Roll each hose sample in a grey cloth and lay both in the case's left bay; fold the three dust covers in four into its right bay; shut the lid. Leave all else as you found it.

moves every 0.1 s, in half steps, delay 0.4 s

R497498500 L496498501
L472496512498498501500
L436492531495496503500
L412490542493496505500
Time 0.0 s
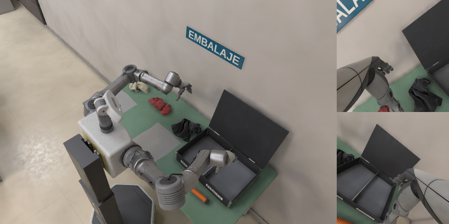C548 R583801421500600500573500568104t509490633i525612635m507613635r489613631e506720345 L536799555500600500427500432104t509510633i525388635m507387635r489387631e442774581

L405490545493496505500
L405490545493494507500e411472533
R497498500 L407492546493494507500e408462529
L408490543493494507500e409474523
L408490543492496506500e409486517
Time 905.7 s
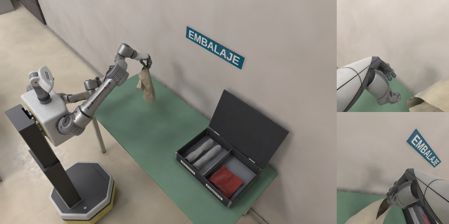C548 R469786622523597505595477522000t517539636i526553636m506554636r489551632e433726523 L407837634594534497497500400044t514480635i525419636m507420635r488419631e284865607

Rt504534485
Rt504534485
Rt504534485
Rt504534485
Rt504534485
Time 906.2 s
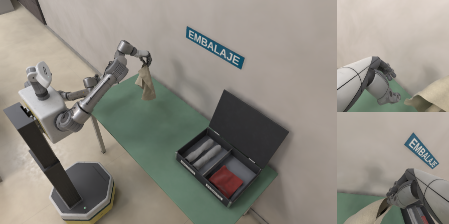C548 R469782622523597505595477522000t517539636i526553636m506554636r489551632e433722524 L407833634594534497497500400044t514480635i525419636m507420635r488419631e283861606

Rt504534485 B500491499
Rt504534485 B500476498
R505498489t504534485 B500461498
Rt504534485 B500452497
Rt504534485 B500449497
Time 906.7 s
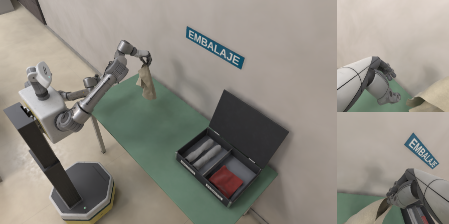C548 R469782622523597505595476522000t517539636i526553636m506554636r489551632e434722523 L407833634594534497497500400044t514480635i525419636m507420635r488419631e284861605

Rt504534485 B500454497
Rt504534485 B500465498
Rt504534485 B500480499
Rt504534485
Rt504534485
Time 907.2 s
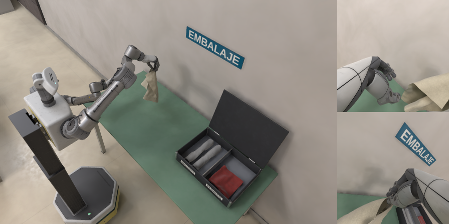C548 R488782602522597505595477521000t517539636i526553636m506554636r489551632e451722504 L425833615594535496496501400044t514480635i525419636m507420635r488419631e302861588

Rt504534485
Rt504534485
Rt504534485
Rt504534485
Rt504534485
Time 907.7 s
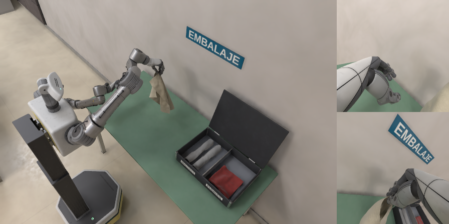C548 R491782598523597505595476521000t517539636i526553636m506554636r489551632e454722500 L429833611594534496496500400044t514480635i525419636m507420635r488419631e306861585

Rt504534485
Rt504534485
Rt504534485
Rt504534485
Rt504534485
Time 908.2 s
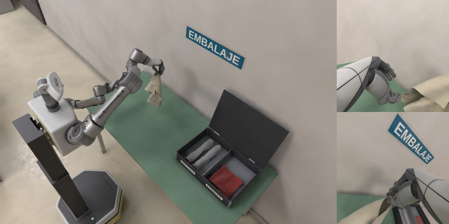C548 R492782597523597505595477521000t517539636i526553636m506554636r489551632e455722500 L430833610594535496496500400044t514480635i525419636m507420635r488419631e306861585

Rt504534485
Rt504534485
Rt504534485
Rt504534485
Rt504534485
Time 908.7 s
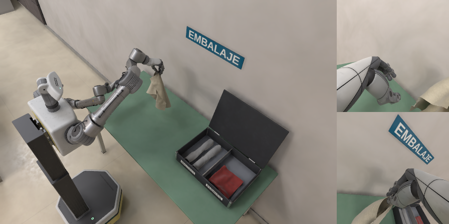C548 R492782598523597505595477521000t517539636i526553636m506554636r489551632e454722500 L429833611594534496496500400044t514480635i525419636m507420635r488419631e306861585

Rt504534485
Rt504534485
Rt504534485
Rt504534485
Rt504534485
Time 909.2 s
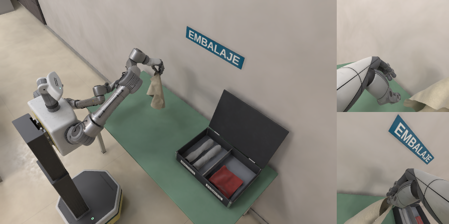C548 R492782598523597505595477521000t517539636i526553636m506554636r489551632e454722500 L429833611594534496496500400044t514480635i525419636m507420635r488419631e306861585

Rt504534485
Rt504534485
Rt504534485
Rt504534485
Rt504534485
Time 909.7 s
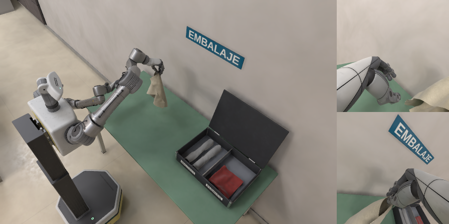C548 R492782598523597505595477521000t517539636i526553636m506554636r489551632e454722500 L429833611594534496496500400044t514480635i525419636m507420635r488419631e306861585

Rt504534485
Rt504534485
Rt504534485
Rt504534485
Rt504534485
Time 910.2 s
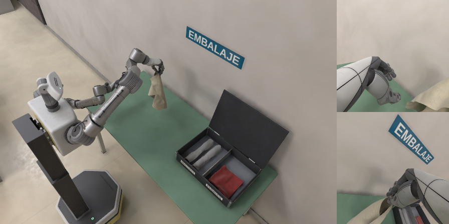C548 R492782598523597505595477521000t517539636i526553636m506554636r489551632e454722500 L429833611594534496496500400044t514480635i525419636m507420635r488419631e306861585

Rt504534485
Rt504534485
Rt504534485
Rt504534485
Rt504534485
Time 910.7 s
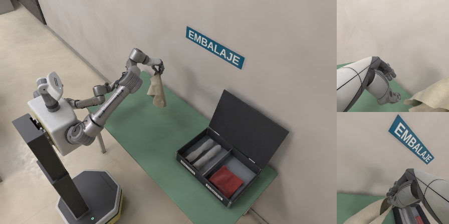C548 R492782598523597505595477521000t517539636i526553636m506554636r489551632e454722500 L429833611594534496496500400044t514480635i525419636m507420635r488419631e306861585

Rt504534485
Rt504534485
Rt504534485
Rt504534485
Rt504534485
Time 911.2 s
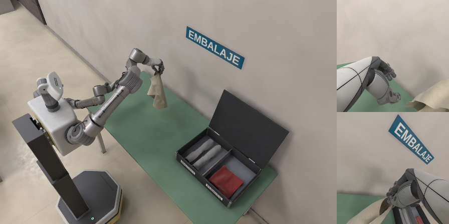C548 R492782598523597505595477521000t517539636i526553636m506554636r489551632e454722500 L429833611594534496496500400044t514480635i525419636m507420635r488419631e306861585

Rt504534485
Rt504534485
Rt504534485
Rt504534485
Rt504534485
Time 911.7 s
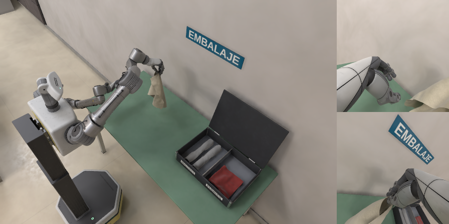C548 R492782598523597505595477521000t517539636i526553636m506554636r489551632e454722500 L429833611594534496496500400044t514480635i525419636m507420635r488419631e306861585

Rt504534485
Rt504534485
Rt504534485
Rt504534485
Rt504534485
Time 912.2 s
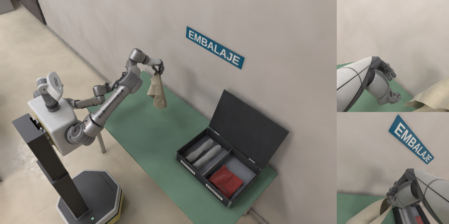C548 R492782598523597505595477521000t517539636i526553636m506554636r489551632e454722500 L429833611594534496496500400044t514480635i525419636m507420635r488419631e306861585

Rt504534485
Rt504534485
Rt504534485
Rt504534485
Rt504534485
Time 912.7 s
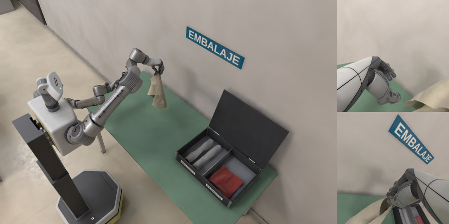C548 R492782598523597505595477521000t517539636i526553636m506554636r489551632e454722500 L429833611594534496496500400044t514480635i525419636m507420635r488419631e306861585

Rt504534485
Rt504534485
Rt504534485
Rt504534485
Rt504534485
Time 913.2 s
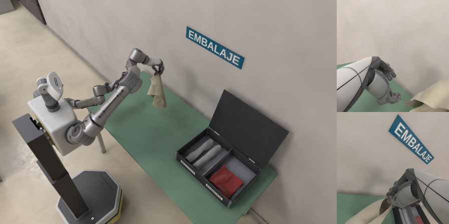C548 R492782598523597505595477521000t517539636i526553636m506554636r489551632e454722500 L429833611594534496496500400044t514480635i525419636m507420635r488419631e306861585

Rt504534485
Rt504534485
Rt504534485
Rt504534485
Rt504534485
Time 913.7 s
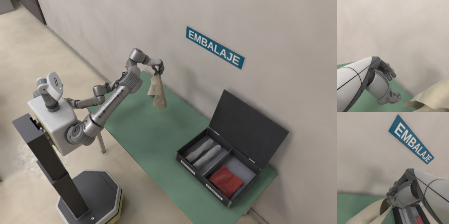C548 R492782598523597505595477521000t517539636i526553636m506554636r489551632e454722500 L429833611594534496496500400044t514480635i525419636m507420635r488419631e306861585

Rt504534485
Rt504534485
Rt504534485
Rt504534485
Rt504534485
Rt504534485
R498498494500492500500t504534485 L500498497500502500500t500496500i500502500m500501500r500502500
R493496490500480503500t504534485 L501500502499506498500t501492498i499505499m500502499
R491494487500472503500t504534485 L502502503499510498500t500497500i500502500m500501500
R491494484500468503500t504534485 L503502500500510500500t500501500m500501500
R492496486498468504500t504534485 L502502503502510499500
R492496486498468504500t504534485 L503502505500510497500
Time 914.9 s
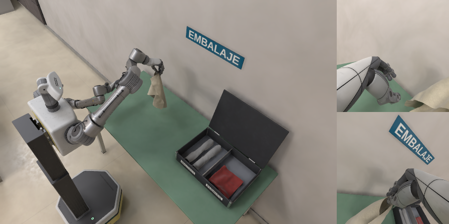C548 R492782598522597506594477525000t517539636i526553636m506554636r489551632e456721497 L430833611594534495494500400042t514478635i525420636m507420635r488420631e305860585

R492494489500468503500t504534485e519500465 L502502503499510498500
R491494487500468503500t504534485 L502502503499510498500
R491494487498468504500t504534485 L502502503499510498500
R491494487498470504500t504534485 L502502503499510498500
R491496487498470504500t504534485 L504502502500510500500
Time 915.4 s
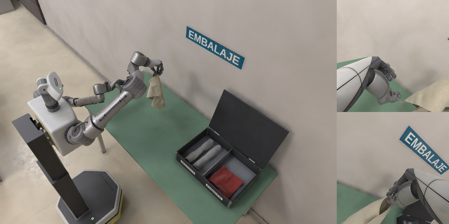C548 R489781595518598510583480552000t517539636i526553636m506554636r489551632e463720486 L431834612593533485485500401039t514477634i525421636m507421635r488421631e301858589

R492496489501468504500t504534485 L504502502500512500500
R492496489500468503500t504534485 L502502503499512498500
R491496487497468502500t504534485e509504481 L502502503499510498500
R489494488497468502500t504534485 L502502503499510498500
R489494488497470502500t504534485 L502502503499510498500
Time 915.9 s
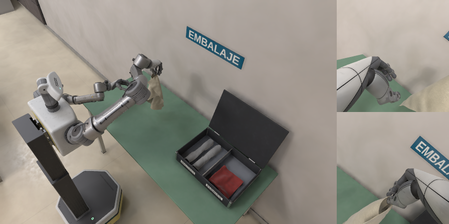C548 R486780592512599512564483575000t517539636i526553636m506554636r489551632e468722476 L432835613592532476475499403040t514477634i525421636m507421635r488421631e298854593

R492496489497470502500t504534485 L502502503500510500500
R492496489497468502500t504534485 L502502503500510500500
R490494490496468501500t504534485 L502502503500510497500
R489494488496470501500t504534485 L502502503500510497500
R489496488497470502500t504534485e510516500 L502502503499510498500
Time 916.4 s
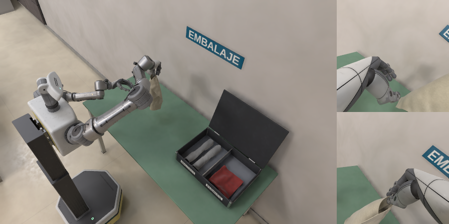C548 R484779590506599512539486591000t517540636i526553635m506554636r489551632e470723470 L433836614589530466465498406040t514477634i525421636m507421635r488421631e296850598

R489494488497468502500t504534485 L502502503499510498500
R490494490496468501500t504534485 L504502502499510498500
R490496490496468501500t504534485 L505502504500510500500
R490496490497468500500t504534485 L502502503500510500500
R489496488497470500500t504534485 L502502503499510498500
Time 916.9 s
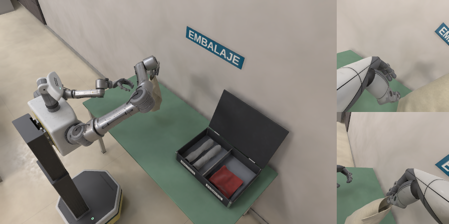C548 R481778588502599510510490599000t517540636i526553635m506554636r489551632e473727468 L434837615586528457456499410040t514477634i525421636m507421635r488421631e294845602

R489496488497470500500t504534485 L502502503499510498500
R489496488496468498500t504534485 L502500503499510498500
R490494490496468498500t504534485e501518526 L502502503500510500500
R490494490494470499500t504534485e498514528 L504502502500510500500
R487494489497470500500t504534485e500516527 L504502502499510498500
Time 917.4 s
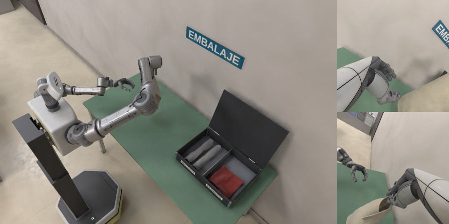C548 R479778585499600507481493598000t517540636i526553635m506554636r489551632e476733470 L435838616582527449447498415040t514477634i525421636m507421635r488421631e294838608

R489496488497468500500t504534485 L503502505499510498500
R491496487496468498500t504534485 L502502503500510500500
R489496488496470498500t504534485 L504502502500510500500
R489496488496470498500t504534485 L504502502500512497500
R487496489494468499500t504534485 L502502503500510497500
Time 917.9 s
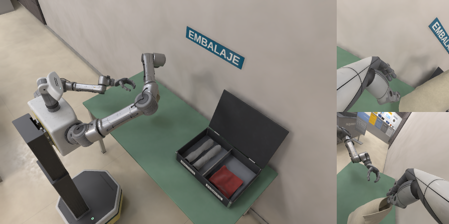C548 R476777583499600504452496588000t517540636i526553635m506554636r489551632e477737475 L436840617577525441439498420040t514477634i525421636m507421635r488421631e295830614

R489496491496468498500t504534485 L504500502500510500500
R489494488498470497500t504534485 L504502502498510501500
R491494487498470497500t504534485e489502532 L504502502499510498500
R489496488498470497500t504534485e485500535 L504502502499510498500
R486496488498470497500t504533485 L504502502500510500500
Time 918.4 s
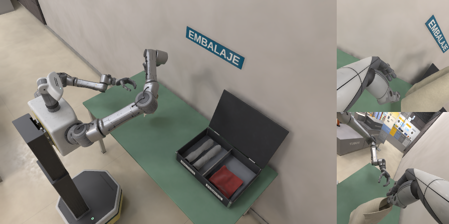C548 R474776580500600500428500570000t517540636i526553635m506553636r489551632e476741482 L437841618571524434432499427040t514477634i525421636m507421635r488421631e298819620

R489494488498468497500t504533485 L504502502500510500500
R489494488498468497500t504533485 L504500502500510500500
R489496488498470497500t504533485 L504502502500510500500
R488496486498470497500t504533485 L503502500500510497500
R490496485498468497500t504533486 L504502499500512497500
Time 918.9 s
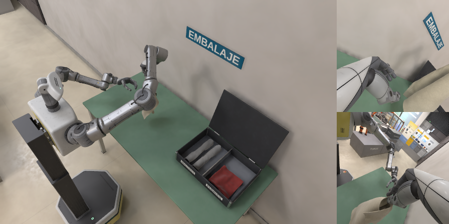C548 R471775578504600499411504546000t517540635i526553635m506553636r489551632e473741488 L438842619564522427425499434040t514477634i525421636m507421635r488421631e303809625

R488496486498468497500t504533486 L506502501500512500500
R489496488498470497500t504533486e482496530 L504502502500510500500
R492496489498476497500t504533485 L503500500500508500500
R494496492t504533485
Rt504533485 L500498497500500500500
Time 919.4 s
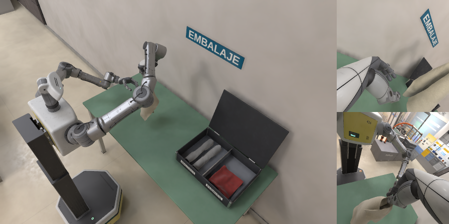C548 R468774575507600500402507517000t517541635i526553635m506553636r489551632e470742494 L439843620557521420418500442040t514477634i525421636m507421635r488421631e311802627

Rt504533485 L499498496
Rt504533485
Rt504533485
Rt504533485
R499500496t504533485
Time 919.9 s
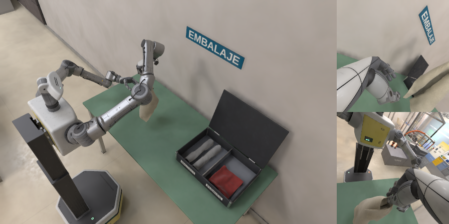C548 R467774574509600499400509504000t517541635i526553636m506553636r489551632e469741496 L440843621553521418416500446040t514477634i525421636m507421635r488421631e313801627

Rt504533485
Rt504533485
Rt504533485
Rt504533485
Rt504533485
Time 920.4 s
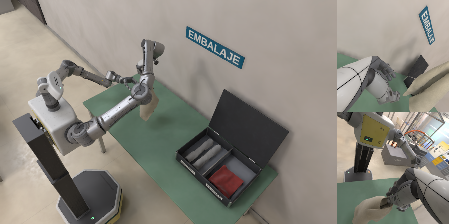C548 R467774574509600499400509504000t517541635i526553636m506553636r489551632e469741496 L439843621553521418416500446040t514477634i525421636m507421635r488421631e313801627

Rt504533485
Rt504533485
Rt504533485
Rt504533485
Rt504533485
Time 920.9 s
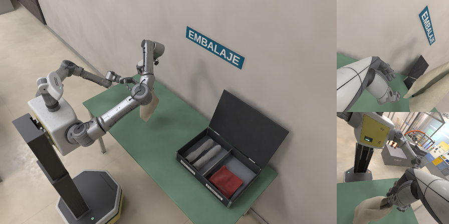C548 R467774574509600499400509504000t517541635i526553636m506553636r489551632e469741496 L439843621553521418416500446040t514477634i525421636m507421635r488421631e313801627

Rt504533485
Rt504533485
Rt504533485
Rt504533485
Rt504533485
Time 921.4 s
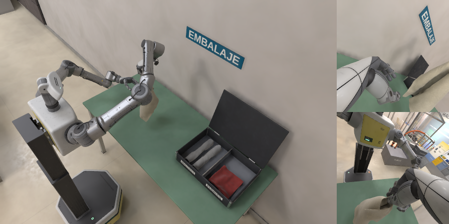C548 R467774574509600499400509504000t517541635i526553636m506553636r489551632e469741496 L439843621553521418416500446040t514477634i525421636m507421635r488421631e313801627

Rt504533485
Rt504533485
Rt504533485
Rt504533485
Rt504533485
Rt504533485
Rt504533485
Rt504533485
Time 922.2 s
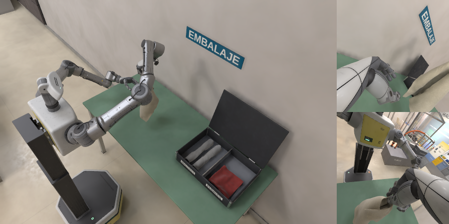C548 R467774574509600499400509504000t517541635i526553636m506553636r489551632e469741496 L439843621553521418416500446040t514477634i525421636m507421635r488421631e313801627

Rt504533485
Rt504533485
Rt504533485
Rt504533485
Rt504533485
Rt504533485
Rt504533485
Rt504533485
Rt504533485
Rt504533485
Rt504533485
Rt504533485
Rt504533485 L505500494500502500500
Rt504533485 L526510484499512498500
Rt504533485 L544518476496520498500
Rt504533485 L554522472496522498500
R501500494t504533485 L555524474496522498500
R498498494t504533485 L550522474497522500500
Rt504533485 L549520473497522500500
Rt504533485 L549522473496522498500
Rt504533485 L543518474496520498500
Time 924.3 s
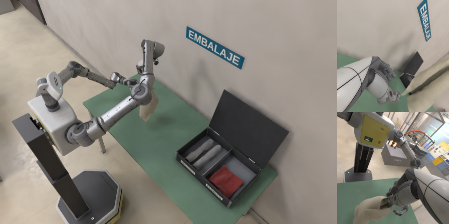C548 R468774574509600499400509504000t517541635i526553636m506553636r489551632e469741496 L449848617541517410409500458040t514477634i525421636m507421635r488421631e333804624

Rt504533485 L525506483
Rt504533485
Rt504533485
Rt504533485
Rt504533485 L495498496
